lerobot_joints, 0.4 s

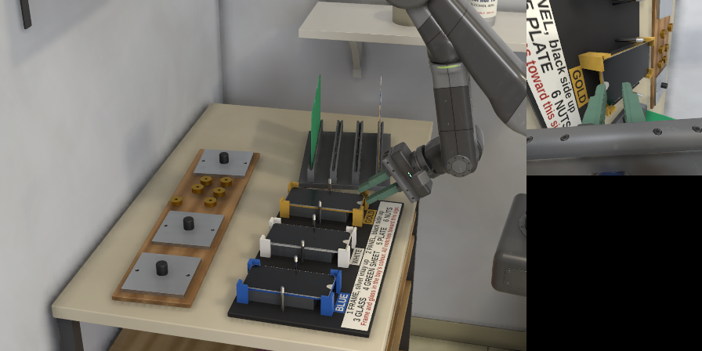R joints -9 54 137 2 -64 90, 449 -9 68, 80 10 -59, 58 8 81, 20. Torso joints 469. Base. Camera 17 1526 948, 35 -81 -47, -92 -39 -2
{"j1.pos": -9.2, "j2.pos": 53.6, "j3.pos": 136.7, "j4.pos": 1.6, "j5.pos": -64.3, "j6.pos": 90.3, "grip.pos": 18, "t1.pos": 469.0, "forward.pos": 0.0, "left.pos": 0.0, "turn_left.pos": 0.0}

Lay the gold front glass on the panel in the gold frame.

{"j1.pos": -5.4, "j2.pos": 34.5, "j3.pos": 135.6, "j4.pos": 0.4, "j5.pos": -38.5, "j6.pos": 87.3, "grip.pos": 20, "t1.pos": 469.0, "forward.pos": 0.0, "left.pos": 0.0, "turn_left.pos": 0.0}
